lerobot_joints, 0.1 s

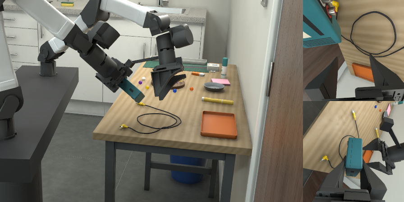R joints 31 -8 139 2 85 95, 362 -52 149, 58 45 -67, 63 27 73, 34. L joints 29 52 51 53 69 22, 488 -28 98, 15 -49 -86, 24 86 -45, 75. Camera 405 -1341 531, 4 94 -33, 100 -3 5
{"right_j1.pos": 30.7, "right_j2.pos": -8.5, "right_j3.pos": 138.9, "right_j4.pos": 2.3, "right_j5.pos": 84.9, "right_j6.pos": 95.4, "right_grip.pos": 45, "left_j1.pos": 29.4, "left_j2.pos": 52.4, "left_j3.pos": 51.0, "left_j4.pos": 53.1, "left_j5.pos": 69.1, "left_j6.pos": 21.8, "left_grip.pos": 100}

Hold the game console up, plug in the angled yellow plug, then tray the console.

{"right_j1.pos": 25.2, "right_j2.pos": -15.1, "right_j3.pos": 134.2, "right_j4.pos": 18.5, "right_j5.pos": 81.0, "right_j6.pos": 97.0, "right_grip.pos": 39, "left_j1.pos": 29.8, "left_j2.pos": 52.4, "left_j3.pos": 51.0, "left_j4.pos": 53.1, "left_j5.pos": 70.3, "left_j6.pos": 21.3, "left_grip.pos": 100}
